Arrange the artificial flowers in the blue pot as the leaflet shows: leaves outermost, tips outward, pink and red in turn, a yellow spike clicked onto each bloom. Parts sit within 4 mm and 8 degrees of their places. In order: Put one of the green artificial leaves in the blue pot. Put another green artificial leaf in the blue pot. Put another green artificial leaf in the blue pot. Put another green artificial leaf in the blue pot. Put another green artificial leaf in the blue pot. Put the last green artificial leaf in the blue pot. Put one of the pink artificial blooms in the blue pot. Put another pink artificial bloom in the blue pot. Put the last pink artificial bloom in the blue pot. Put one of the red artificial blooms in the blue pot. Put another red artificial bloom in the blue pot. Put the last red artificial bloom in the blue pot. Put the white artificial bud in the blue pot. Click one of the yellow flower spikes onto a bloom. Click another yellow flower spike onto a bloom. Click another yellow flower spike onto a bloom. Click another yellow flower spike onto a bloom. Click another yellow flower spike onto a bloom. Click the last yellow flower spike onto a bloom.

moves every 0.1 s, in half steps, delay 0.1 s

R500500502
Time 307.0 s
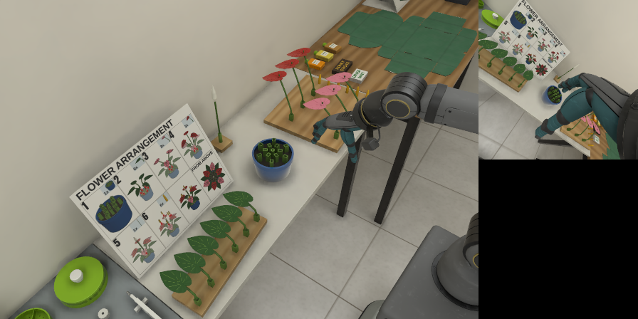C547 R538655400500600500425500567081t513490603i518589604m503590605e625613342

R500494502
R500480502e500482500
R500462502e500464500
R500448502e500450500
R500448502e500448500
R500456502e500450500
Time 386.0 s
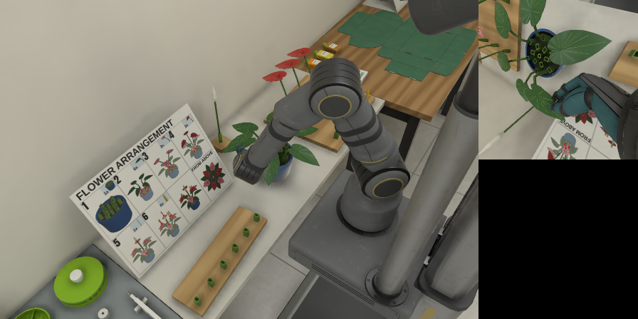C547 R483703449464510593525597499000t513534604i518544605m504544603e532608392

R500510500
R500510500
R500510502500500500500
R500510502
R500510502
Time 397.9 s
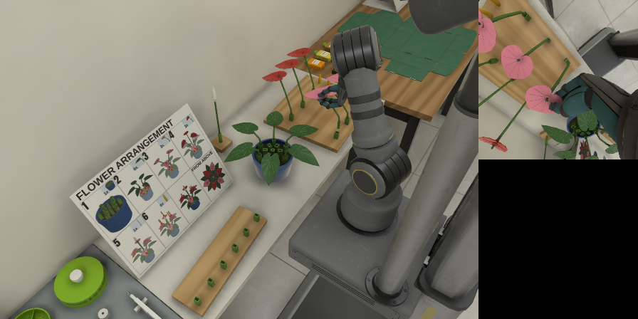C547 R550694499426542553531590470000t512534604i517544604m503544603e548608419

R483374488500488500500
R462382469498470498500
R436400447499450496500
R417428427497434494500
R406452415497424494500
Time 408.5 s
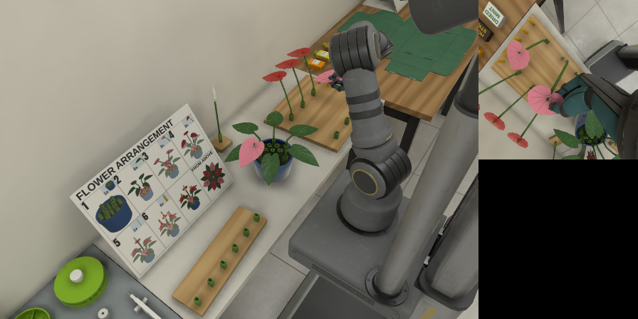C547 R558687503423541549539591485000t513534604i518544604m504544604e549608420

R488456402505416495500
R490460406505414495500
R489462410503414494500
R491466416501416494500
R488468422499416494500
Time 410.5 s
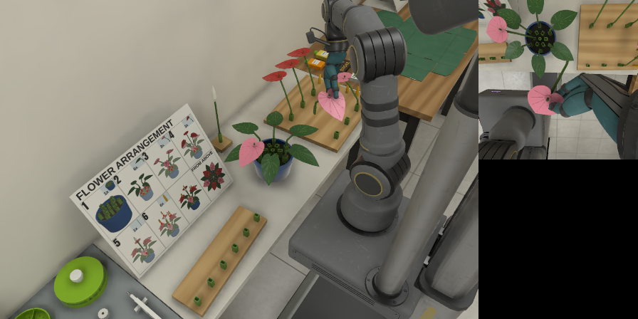C547 R548663455517546413491589545000t513534604i518544604m504544604e552603409

R446486509492424497500
R436490514492420497500
R427496519492420497500
R423506522492420497500
R424520525492422499500
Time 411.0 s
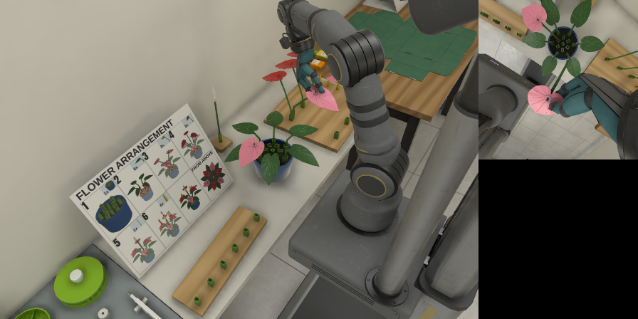C547 R536661459565541436470591528000t513534604i518544604m504544604e542607411

R438548524494432499500
R456574525496444501500
R483596522498464502500
R506604517
R517594508
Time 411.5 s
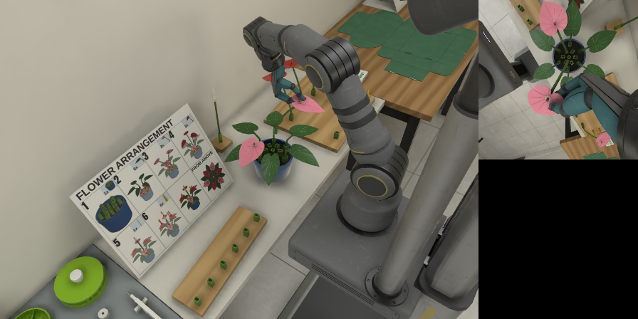C547 R529677465584539463463592512000t513534604i518544604m504544604e533612415

R516572502
R510542499
R506520499
R502506500500500500500
hold
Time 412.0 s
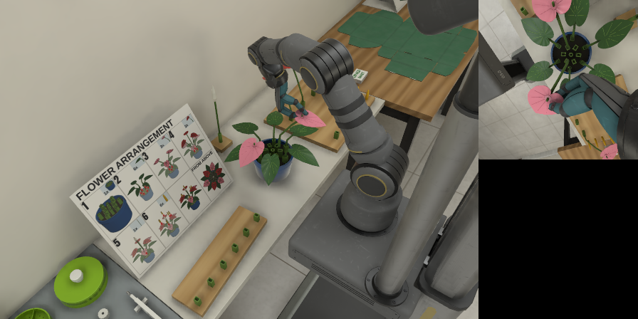C547 R531687465584539463462592512000t513534604i518544604m504544604e532613417

hold
R502506500500500498500
R502514498501502494500
R502518498
R502514500
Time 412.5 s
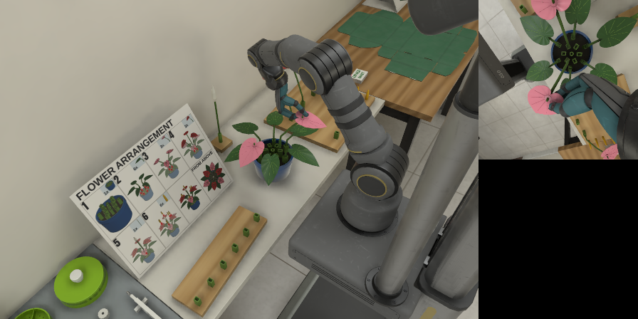C547 R531688465585538463464593513000t513534604i518544604m504544604e531614417

R502512500
R502510500
R500510500
R500508502
R500508502
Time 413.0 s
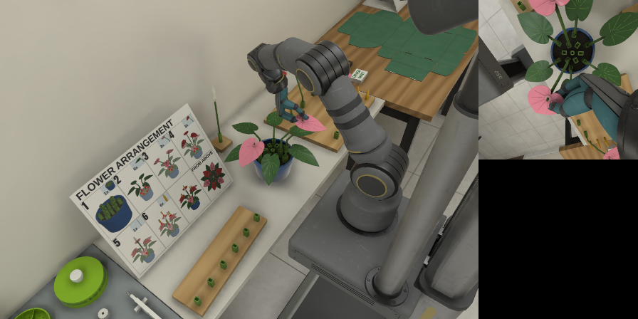C547 R531691465585537462465593513000t513534604i518544604m504544604e530615418

R500508502
R500506500
hold
hold
hold
R500512502
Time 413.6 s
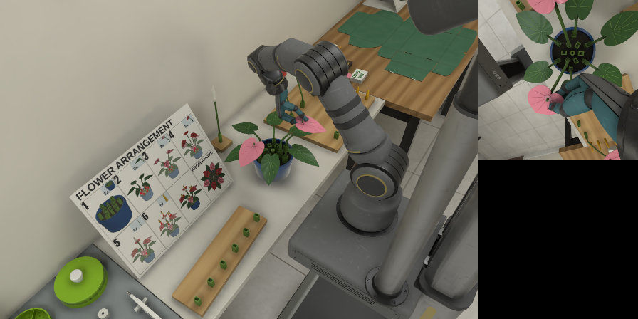C547 R531692465585537462465593513000t513534604i518544604m504544604e530615418

R500524502
R498532502e481514506
R498530500e483514504
hold
hold
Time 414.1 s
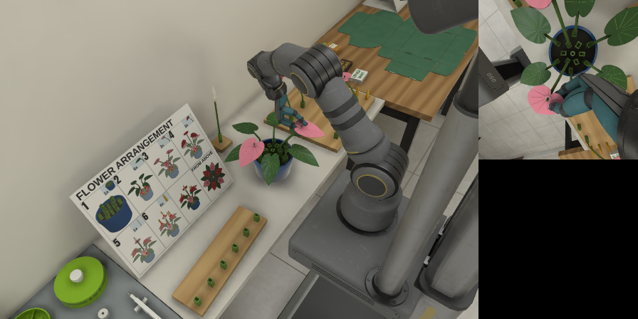C547 R531697465585537462465593513000t513534604i518543604m504544604e527618419

R500502502
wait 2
Rt499501500i500501500m500501500
R498498504t500501500i500501500m500501500
R491494523t500500499
R484486542t500500499i500501500m500501500
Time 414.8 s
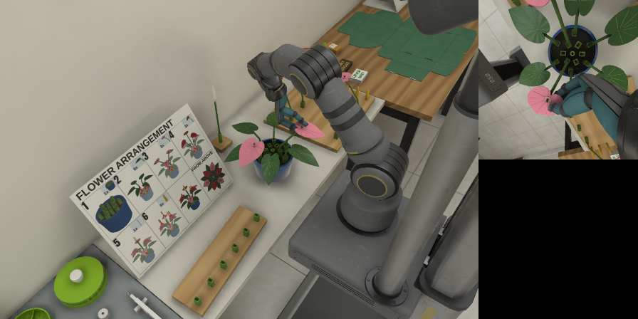C547 R530697466585537462465593513000t513532605i518544604m504544604e527618420

R478478560t500499500i500502500m500502500
R478470564t500498500i500502500m500502500
R482462548498498498500t500494500i500506500m500506500
R488452527498498500500t500493500i500507500m500507501
R495432507498496502500i500506501m500507501
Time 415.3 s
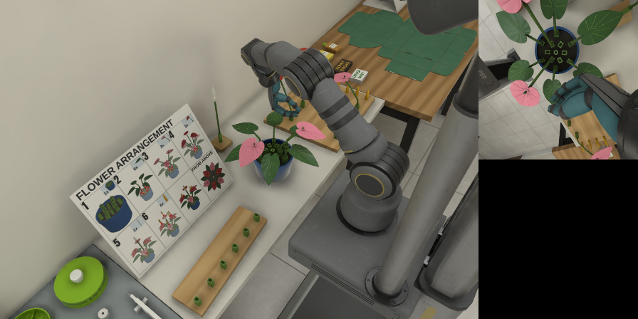C547 R526692476585536462466593512008t513529604i518549604m504549604e525624425

R500414498498496504500i500504501
R505408495498498502500m500502501
R505416493500500500500
R505446495502502496500
R505482495502504496500
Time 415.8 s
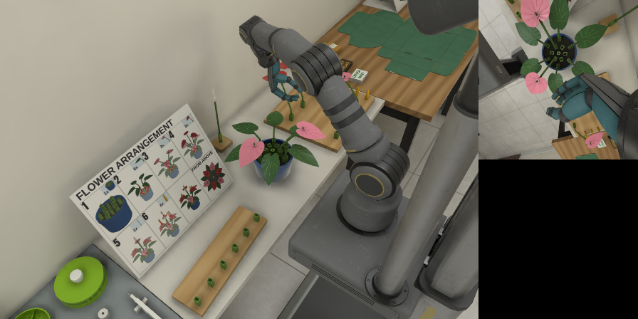C547 R527675476585538463464593511017t513524604i518554605m504554605e529619423

R504522499
R504548501500502498500
R502544500
hold
hold
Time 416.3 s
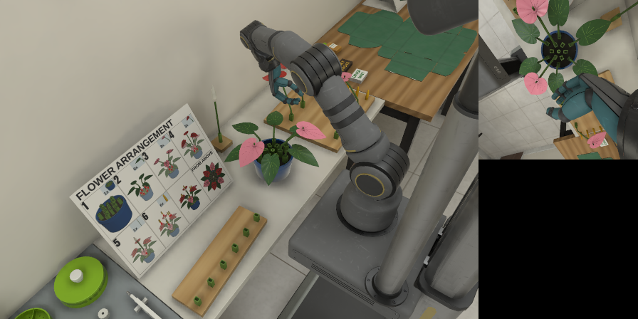C547 R527680475585536462466593512017t513524604i518554605m504554605e528620423

hold
hold
B499496500
B497485501
B495469502
B493456502
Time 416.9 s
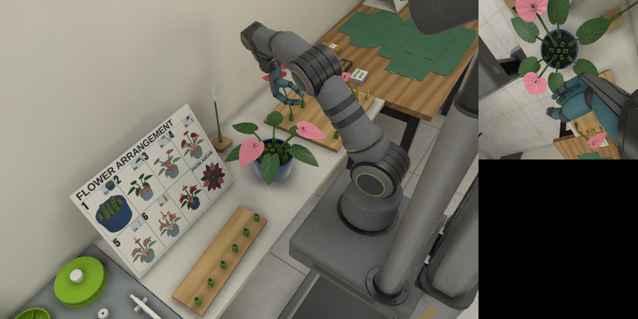C547 R528680476585536463466593513017t513524604i518554605m504554605e530620425

B491448502
B490446502
B491450502
B494461502
B496476502
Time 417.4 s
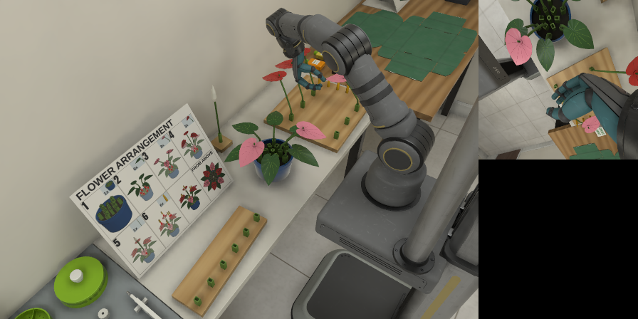C547 R548680494586536463466593512017t513524604i518554605m504554605e549620442

hold
hold
hold
hold
hold
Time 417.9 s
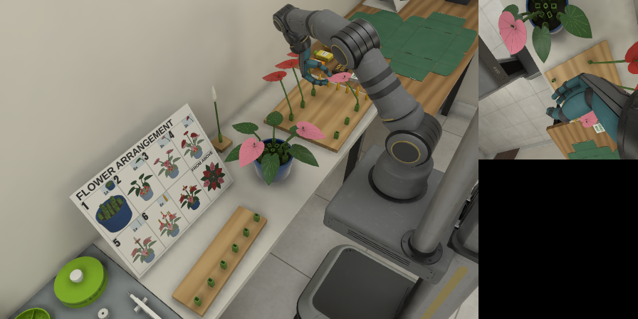C547 R551680498586536463466593512017t513524604i518554605m504554605e553620446

hold
hold
R500480500
R500458500
R500432500
R502416500
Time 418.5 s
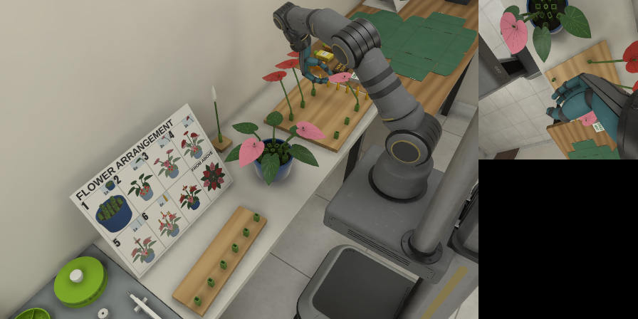C547 R552677498586536464466593512017t513524604i518554605m504554605e554619445

R502414502
R502422502
R500448500
R500472500
hold
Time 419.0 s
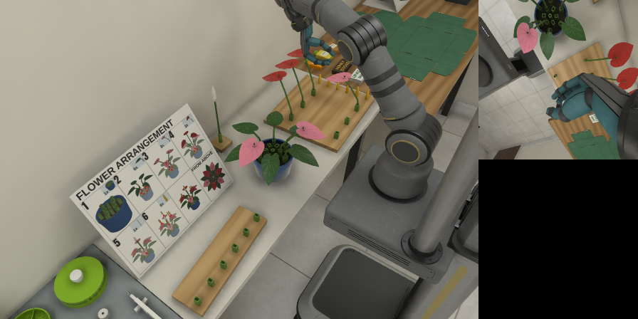C547 R552661498586537464465593512017t513524604i518554605m504554605e556617444

hold
hold
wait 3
R502502500
hold
hold
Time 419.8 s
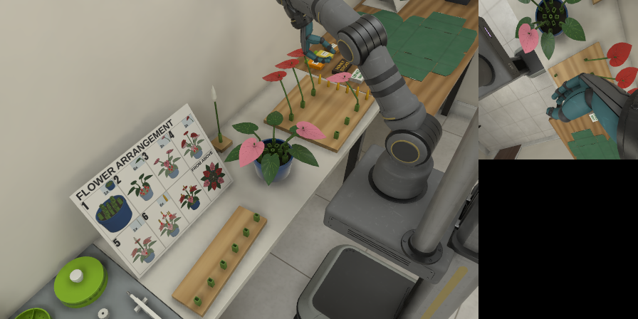C547 R552660498586536463466593512017t513524604i518554605m504554605e556617445

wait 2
R500504502500500502500
R497516506499502508500
R493536509500506518500
R486558512498512528500
R476576515499518538500e523500521
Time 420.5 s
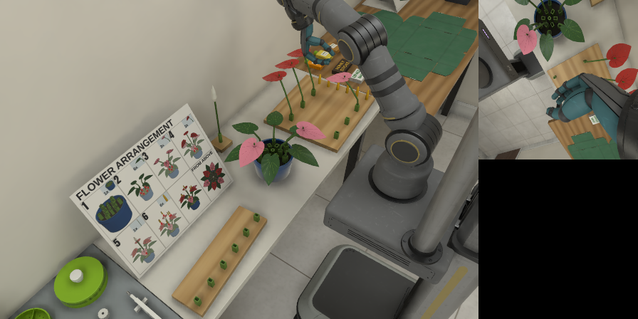C547 R551663498584540462462592512017t513524604i518554605m504554605e557617445

R466590516500524548500e535498529
R453596518503534559500e545496530
R437596518503548567500e551496529
R423588522505562573500e557496529
R411570531504578579500e565494529
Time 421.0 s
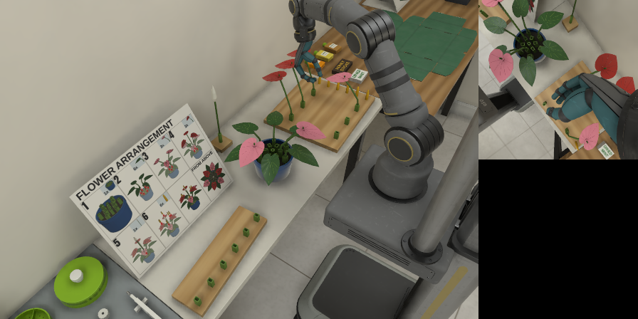C547 R540685501550568446433570526018t513524604i518554605m504554605e566617453

R410546545502592581500e572492523
R416520560498608578500e578490518
R433496578493622574500e583490513
R460478594485632569500e586490505
R495470604478640562500e587488497
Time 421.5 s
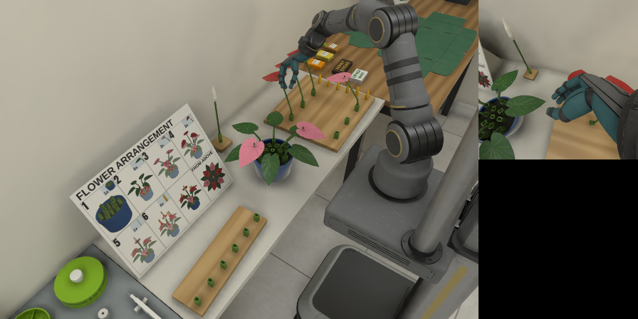C547 R521693511472574439438535570018t513524604i518554605m504554605e578616456

R535472607469644554500m500503500e588490489
R574480598460644547500e587490481
R606490582452638542500e586492475
R631504559447632539500e582492470
R643516535443622537500e579494466
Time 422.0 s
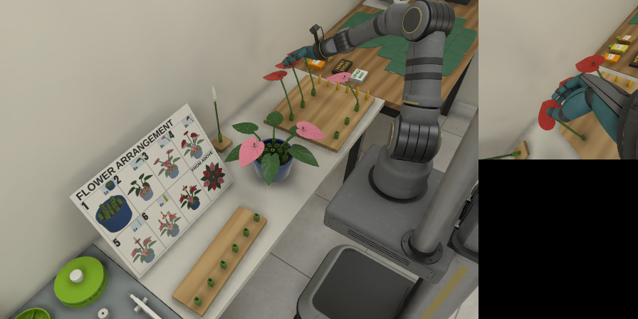C547 R527686534409540494514544588018t513524604i518554605m504555605e596614454

R644526508441610535500e573496463
R635530485439598533500e568498460
R621532467442588531500e560498457
R601532451442576529500e552498456
R580530442446564527500
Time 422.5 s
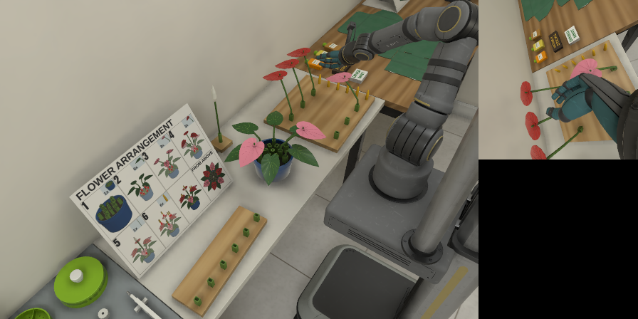C547 R559692537423529557549584524018t513524604i518554605m504555605e614613444

R560524439450554526500
R544518441457544523500
R531514450465534518500e522500469
R520510458472524515500e513498475
R512506471481516510500e506498483
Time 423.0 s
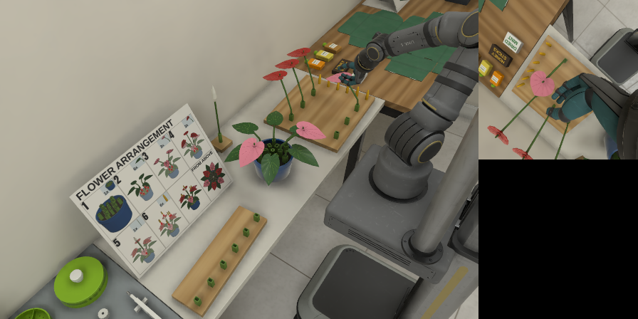C547 R571696525440538571536591481018t513524604i518554605m504555605e620613438

Re505500491
R503502494496504501500
hold
hold
hold
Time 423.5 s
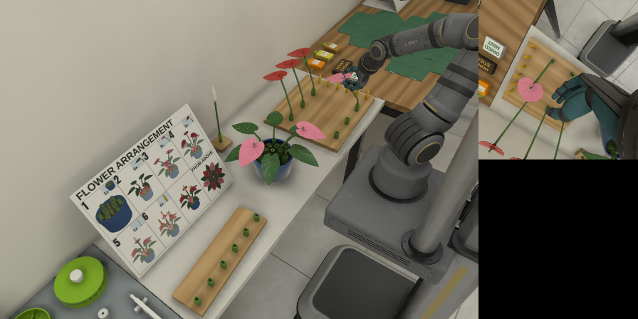C547 R573698522444542572530591471018t513524604i518554605m504555605e621613435

R498518502
R497538506
R498554518
R500554532498500500500
R500544546
R501532555
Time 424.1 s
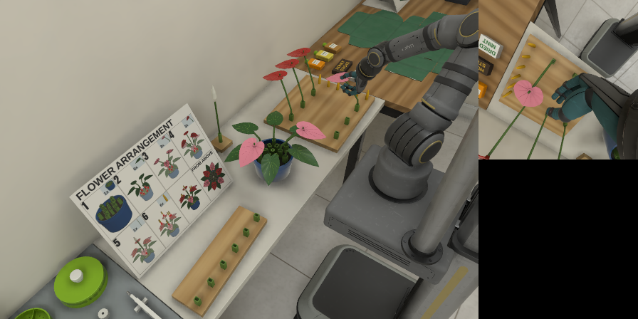C547 R573706525444542571530591470018t513524604i518554605m504555605e620617444

R502522551
R501516542
R501508526
hold
hold
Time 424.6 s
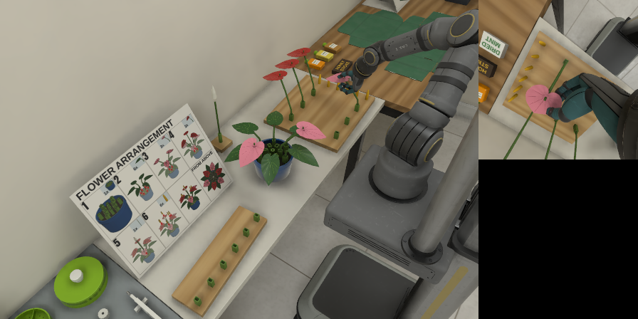C547 R573710534444542571530591470018t513524604i518554605m504555605e621622451

hold
hold
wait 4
Rt501510500i499489499m500489499
hold
hold
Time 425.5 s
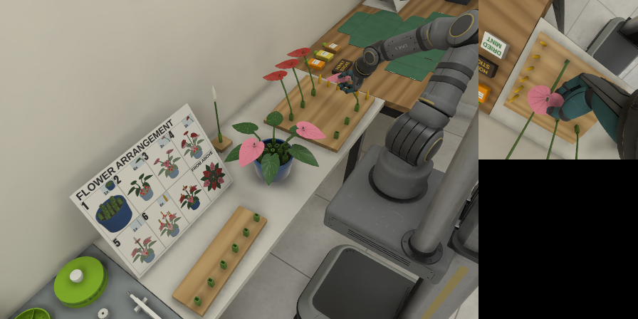C547 R574710534444542571530591470009t513528604i518549605m504550605e621622451

hold
Rt500503499
Rt500505499i501497499
Rt500507498i501496499
Rt500508498i500495498m500498500
Rt499508497i499494497m499497499
Rt499508497
hold
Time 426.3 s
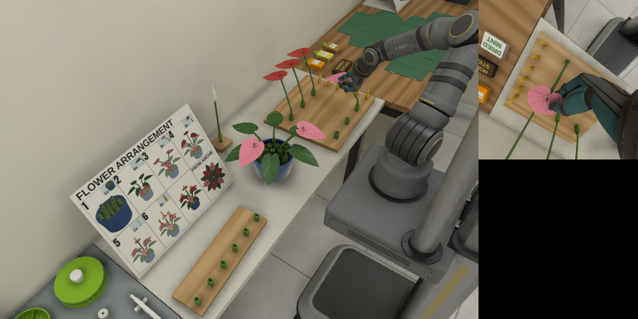C547 R573710534444542571530591470000t513534604i518544605m503544604e621622451

hold
R498478500
R498458500
R498440500
R496434501
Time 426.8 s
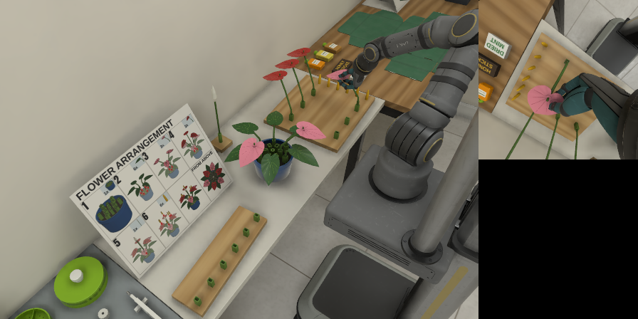C547 R573705534444542571530591470000t513534604i518544604m502544604e621620448

R484426502500504500500
R466422502500506500500
R431422501500512500500
R397426501498518500500
R372428496498524498500
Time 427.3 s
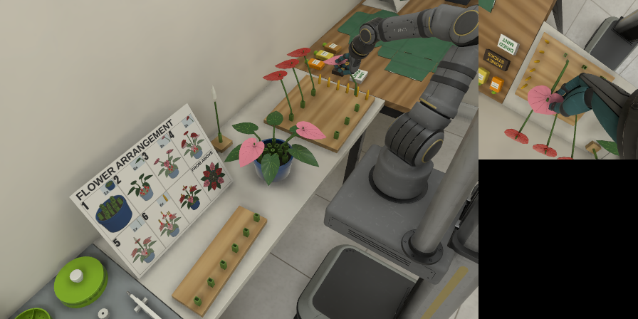C547 R564689534449543575528590468000t513534604i518544604m502544604e614614444

R362430488498526498500
R360434474498526498500
R366440461498526500500
R370446447500526500500
R375450436502526500500
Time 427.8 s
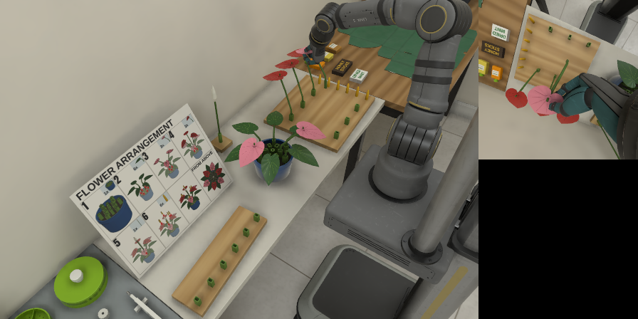C547 R535675528465544582522590461000t513534604i518544604m502544604e595608445

R379454424502526500500
R384458412502524502500
R388464401504524502500
R395472388504524502500
R407484375506522503500
